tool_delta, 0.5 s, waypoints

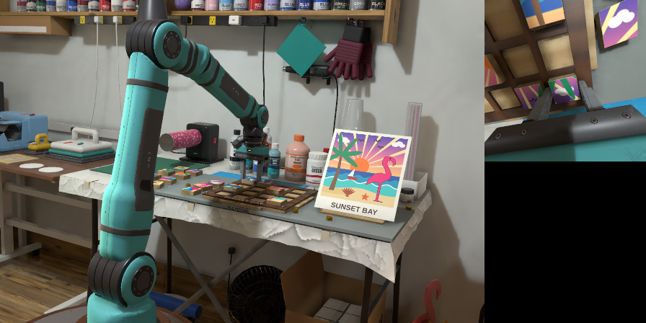R 51 395 1727, 0 100 0, -88 0 47, 52. Camera 440, 1 19 98, 100 -5 0

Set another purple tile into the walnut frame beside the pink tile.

R501501479
